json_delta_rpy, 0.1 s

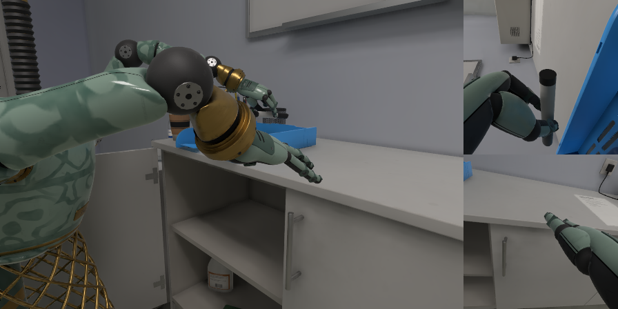R 476 -229 377, -8 54 -84, 98 20 3, 24, tips 47 87 63, 23 120 81, 4 127 88. L 569 180 442, 56 37 -74, -67 73 -15, 6, tips 13 -25 105, 13 -49 106, 6 -38 53. Camera 431 -611 508, 4 98 -22, 100 -4 -1

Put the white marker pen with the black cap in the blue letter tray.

{"left": {"position": {"x": -14.9, "y": 12.6, "z": -7.8}, "rotation": {"roll": 0.8, "pitch": 1.6, "yaw": 2.5}, "grip": 0.00}}
